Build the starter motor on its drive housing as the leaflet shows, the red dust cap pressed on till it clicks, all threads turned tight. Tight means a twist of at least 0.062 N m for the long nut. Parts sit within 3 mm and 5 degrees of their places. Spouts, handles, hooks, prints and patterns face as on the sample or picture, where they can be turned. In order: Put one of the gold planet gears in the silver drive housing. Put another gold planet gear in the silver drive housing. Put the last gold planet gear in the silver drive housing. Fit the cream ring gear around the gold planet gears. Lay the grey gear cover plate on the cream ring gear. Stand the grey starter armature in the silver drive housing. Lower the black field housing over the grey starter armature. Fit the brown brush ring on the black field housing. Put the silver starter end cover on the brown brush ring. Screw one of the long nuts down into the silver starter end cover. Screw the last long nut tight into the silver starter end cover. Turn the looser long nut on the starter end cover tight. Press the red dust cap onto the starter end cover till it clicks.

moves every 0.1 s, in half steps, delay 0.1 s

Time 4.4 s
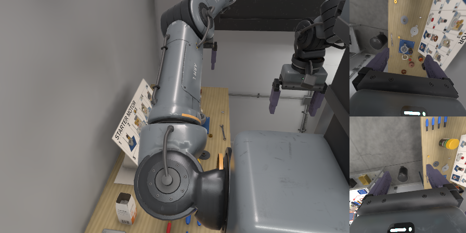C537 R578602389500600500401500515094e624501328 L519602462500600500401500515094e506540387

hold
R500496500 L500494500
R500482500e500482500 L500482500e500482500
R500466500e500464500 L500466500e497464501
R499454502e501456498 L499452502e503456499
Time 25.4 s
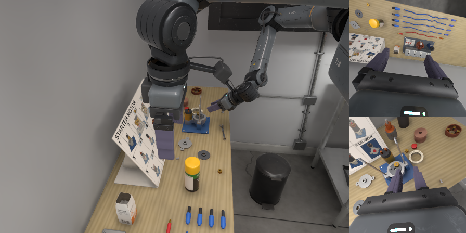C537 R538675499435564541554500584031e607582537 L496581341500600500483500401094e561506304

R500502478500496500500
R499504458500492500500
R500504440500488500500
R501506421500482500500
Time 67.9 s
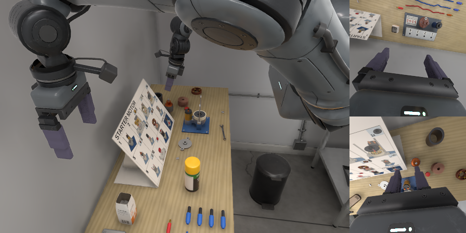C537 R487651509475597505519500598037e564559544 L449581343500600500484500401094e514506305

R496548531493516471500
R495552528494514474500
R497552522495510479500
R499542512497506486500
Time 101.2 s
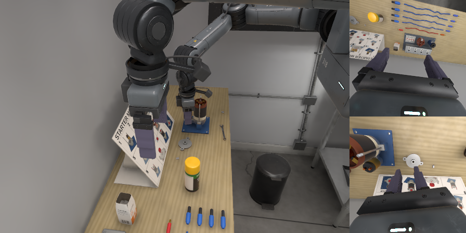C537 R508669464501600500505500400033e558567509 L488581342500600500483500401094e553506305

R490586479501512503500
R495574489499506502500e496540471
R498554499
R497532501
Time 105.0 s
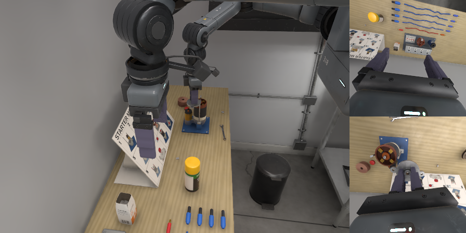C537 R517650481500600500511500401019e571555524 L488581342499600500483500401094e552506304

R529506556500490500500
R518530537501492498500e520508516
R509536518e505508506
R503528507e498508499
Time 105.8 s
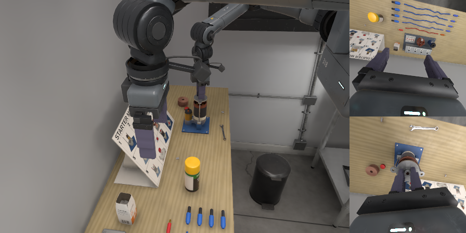C537 R525655494500600500520500402019e580556532 L488581342500600500483500401094e553506305

R498500499
R498504499
R500508500
R500510500
R500512500
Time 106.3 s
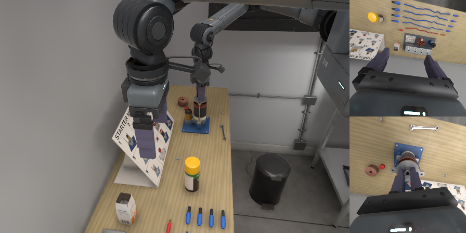C537 R525657494500600500520500402019e580557532 L488581342500600500483500401094e553506305

R500514500
R500514500
R500512500
R500508500
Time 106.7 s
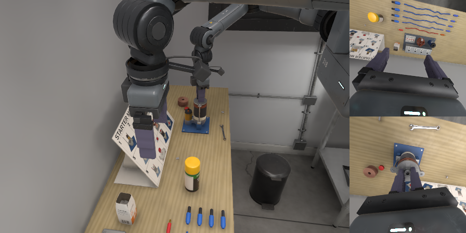C537 R525660494500600500520500402019e579558531 L488581342500600500483500401094e553506305

hold
hold
R500502500499500502510
R500502500499500502507
hold
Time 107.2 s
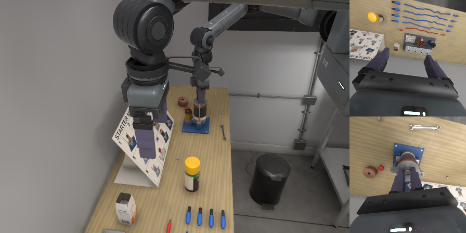C537 R525660494500600500520500402019e579559531 L488581342500600500483500401094e553506305

hold
hold
hold
hold
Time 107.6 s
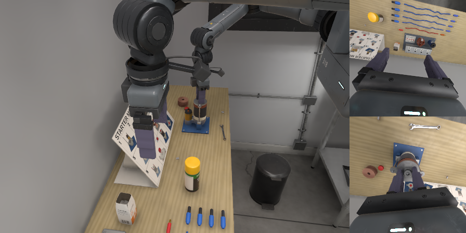C537 R525661494500600500520500402026e580559531 L488581342500600500483500401094e553507305

hold
R500488500
R502476501
R504466505500504500500
R510464510500508500500
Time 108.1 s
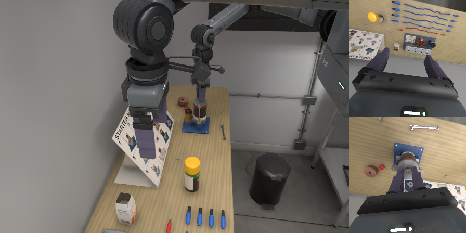C537 R525657494500600500520500402026e580558532 L488581342500600500483500401094e553506305

R524480521501514498500
R538504533501522498496
R550522544500530500500
R557528551500536500500e561508532
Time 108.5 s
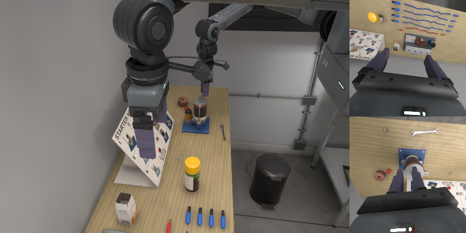C537 R533655501500600500503500400026e590558538 L488581342500600500483500401094e553507305

R560530553500538500500
R559532552500536500500
R560546553500536500500
R557560551500536500500
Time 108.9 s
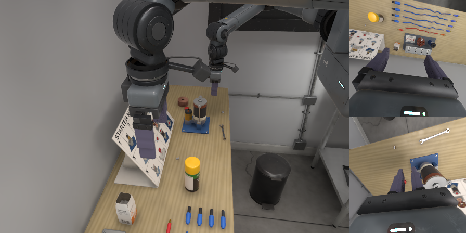C537 R545662511500600500478500402022e601559542 L488581342500600500483500401094e552506304

R550576544500530500500
R538588533500522500500
R524588519500514500500
R512578508500506500500e477522491
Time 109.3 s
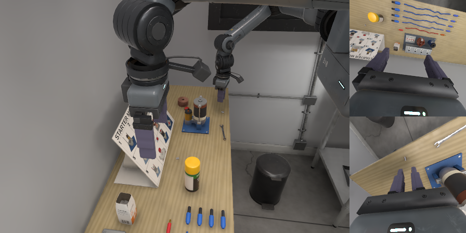C537 R555679520500600500458500409022e609565545 L488581342500600500483500401094e552506304

R503556502
R499534502
R500516500
hold
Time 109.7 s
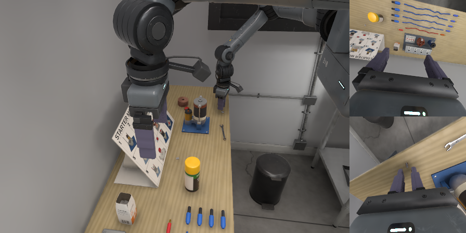C537 R556691521500600500457500410022e605570543 L488581342500600500483500401094e552506305

hold
R500506500
R500516500
R500524500
R498528499499498502500
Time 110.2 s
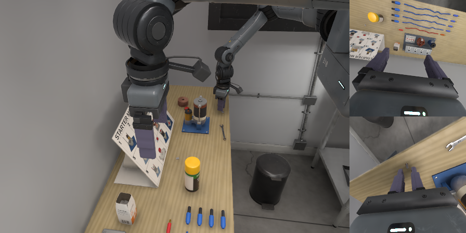C537 R556692521500600500457500410022e604571543 L488581342500600500483500401094e552506305

R500522500
R500512500
R500506500
hold
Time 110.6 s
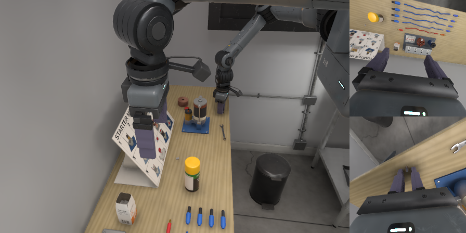C537 R556697521500600499458499409022e603573542 L488581342500600500483500401094e552506305

hold
R500498500502500501478
hold
R500500500
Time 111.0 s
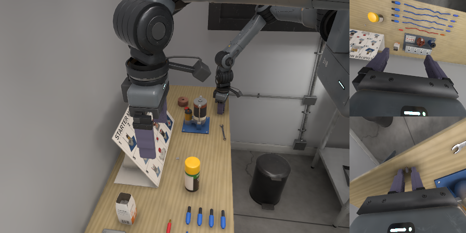C537 R556697520499600500458500409022e603573542 L488581342500600500483500401094e552506305

hold
hold
hold
hold
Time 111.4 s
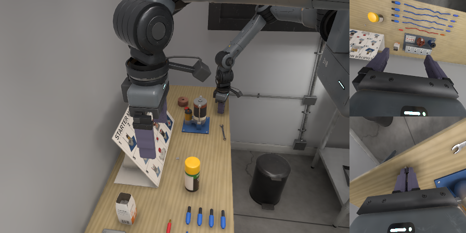C537 R556697520499600500458500409008e603573542 L488581342500600500483500401094e552506305

hold
R500490500
R500478500
R498466499504496508500
R497460493508494517500
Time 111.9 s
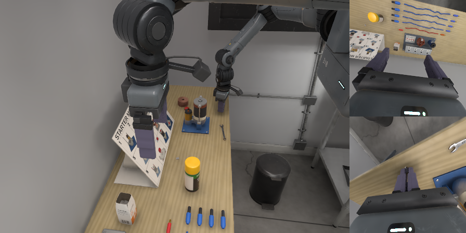C537 R556694520498600501458500409008e604572542 L488581342500600500483500401094e552506305

R492458483509490526500
R486456471511488530500
R480456462512488532500
R478460458511488534500
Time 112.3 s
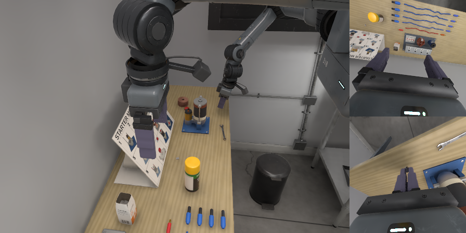C537 R553684516479597508466500406008e614568545 L488581342500600500483500401094e552506304

R480462455511488534500
R480462452508488534500
R478462454508488534500
R479462456508488534500
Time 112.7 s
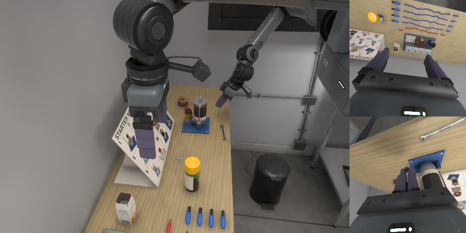C537 R548675506454588512474500403008e621568546 L488581342500600500483500401094e552506304

R476462457507486536500
R475462459507486536500
R473462462504488537500e495534494
R472462464504488537500e490544490
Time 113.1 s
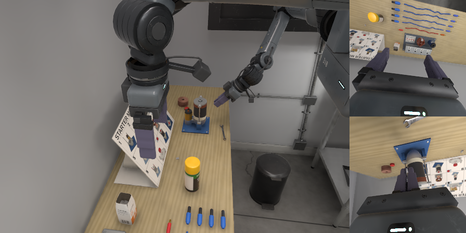C537 R543667496432572511484500401008e624571546 L488581342500600500483500401094e552506305

R472464466504488537500e482548488
R468464469503488538500
R466464472503488538500
R464464475501488537500
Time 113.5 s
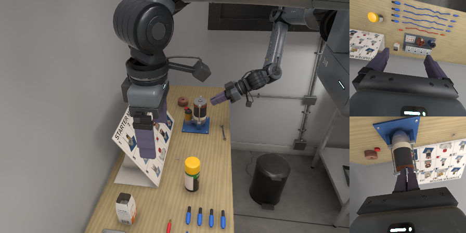C537 R537659489414551506493500400008e621580544 L488581342500600500483500401094e552506305

R461464478501488537500
R459466482500488536500
R460470487499488533500
R463476494499488530500
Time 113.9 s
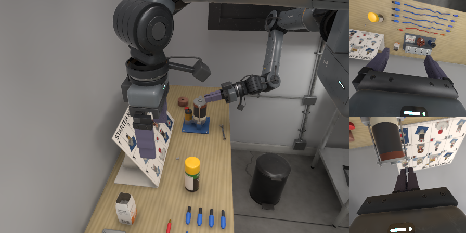C537 R528652485403526498502500400008e616587541 L488581342500600500483500401094e552506305

R471494497499488530500e490534483
R481512499497490529500e496548478
R493522500497494522500e500544478
R497518501498496513500e501530484
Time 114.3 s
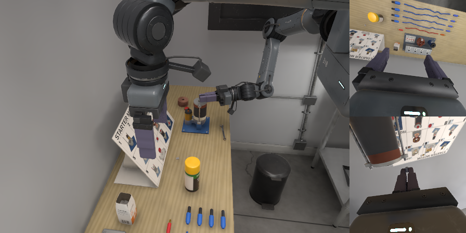C537 R523651485401504490510500401008e613594538 L488581342500600500483500401094e552506305

Re503514492
hold
hold
hold
R500502500
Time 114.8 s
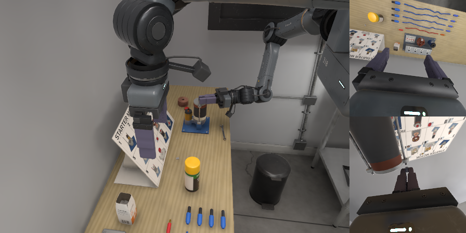C537 R523653485401500489511500401008e613599535 L488581342500600500483500401094e552506304

R501504498e507504500
R503506499e512506501
R502506501e510506500
R500508500
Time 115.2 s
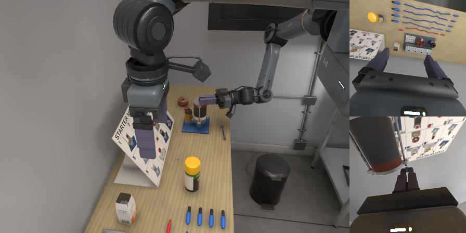C537 R523654485401500489511500401008e615599535 L488581342500600500483500401094e552506304

R500510500
R500512500
R500510500
hold
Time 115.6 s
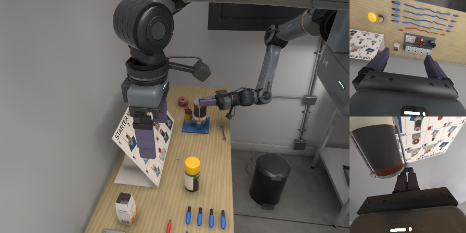C537 R523656485401500489511500401008e615601534 L488581342500600500483500401094e552506304

hold
R500504500500500500510
R500504500500500500505
hold
hold
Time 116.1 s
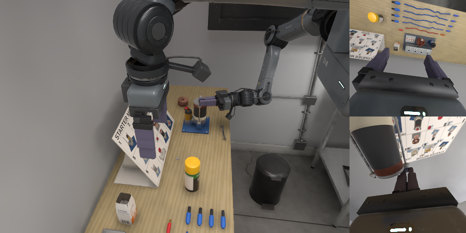C537 R523656485401499489511500401008e615602534 L488581342500600500483500401094e552506304

hold
hold
R499498504
R499492509
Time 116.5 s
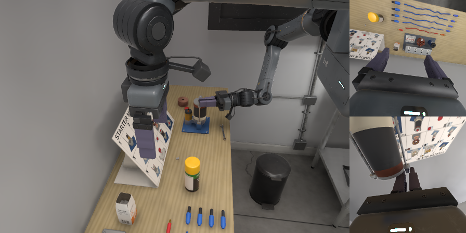C537 R523657485401500489511500401013e615602534 L488581342500600500483500401094e552506304

R492490509
R481492506
R471494504
R469496503
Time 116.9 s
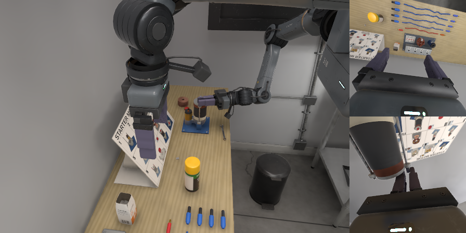C537 R521655485401500488512500401014e615600535 L488581342500600500483500401094e552506304

R475498497
R486498488
R502498487
R516500491
